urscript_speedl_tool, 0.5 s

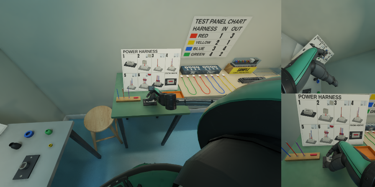R 54 515 433, -55 81 19, 28 -4 96, 6, tips 15 32 124, 15 62 124, 6 44 73, -10 40 65, -22 39 59. L -577 245 -173, -6 -13 99, 98 -20 4, 96, tips 15 12 123, 21 -106 124, 4 -106 125, -13 -107 122, -28 -104 102. Base. Head -29 45. Camera 589, 2 74 67, 100 -2 0

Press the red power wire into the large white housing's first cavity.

speedl(in_tool([0.069, -0.058, 0.042, -0.38, -0.01, 0.60]), a=5) # right
rq_move(230) # right
set_thumb([0.001, 0.000, 0.000]) # right
set_index([0.001, -0.001, 0.000]) # right
set_middle([0.000, 0.000, 0.000]) # right
set_ring([0.000, 0.000, 0.000]) # right
set_little([0.000, 0.000, 0.000]) # right
speedl(in_tool([0.000, 0.000, 0.000, 0.00, 0.00, 0.00]), a=5) # left
rq_move(0) # left
set_thumb([0.000, 0.000, 0.000]) # left
set_index([0.000, 0.000, 0.000]) # left
set_middle([0.000, 0.000, 0.000]) # left
set_ring([0.000, 0.000, 0.000]) # left
set_little([0.000, 0.000, 0.000]) # left
set_base([0.000, 0.000, 0.000])
set_head([0.00, 0.00])
